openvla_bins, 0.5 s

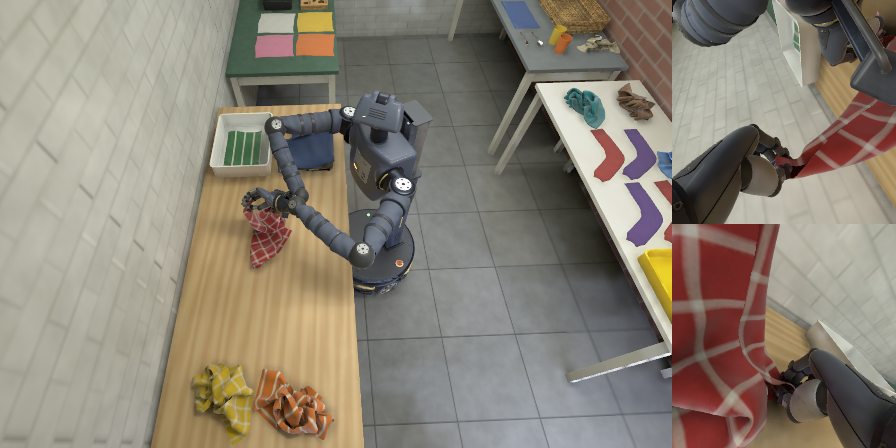R -297 -72 1701, -23 42 88, -89 -45 -2, 0, tips 16 47 120, 21 58 124, 4 57 123, -13 57 122, -27 59 110. L -351 -68 1433, -89 42 15, 32 84 -43, 0, tips 16 -48 120, 22 -59 126, 4 -54 124, -12 -51 122, -28 -53 109. Base. Camera 1423, -1 -53 -85

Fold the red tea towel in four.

129 129 128 128 128 128 0 128 132 127 128 124 127 128 125 128 128 125 128 128 124 128 128 128 128 128 128 128 0 128 128 128 128 128 128 128 128 128 128 128 128 128 128 128 128 128 128
